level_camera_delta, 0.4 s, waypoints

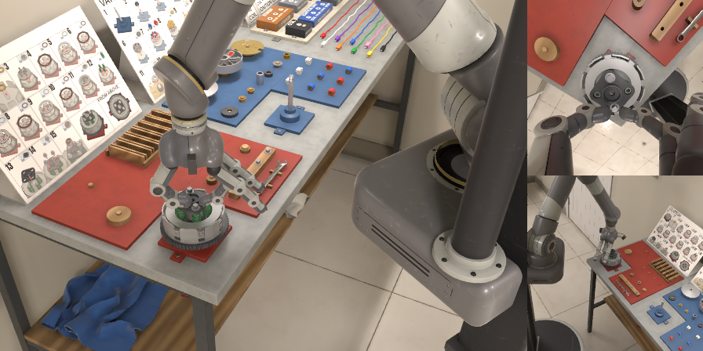R -122 752 877, 0 100 0, 99 0 12, 12, tips 0 -19 158, 30 122 159, 0 16 160, -30 119 161. Base. Camera 862, 0 61 79, 100 -1 0

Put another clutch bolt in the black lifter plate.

R511479521500469500501t500500500i500503497m500500500r500505496 B500500500
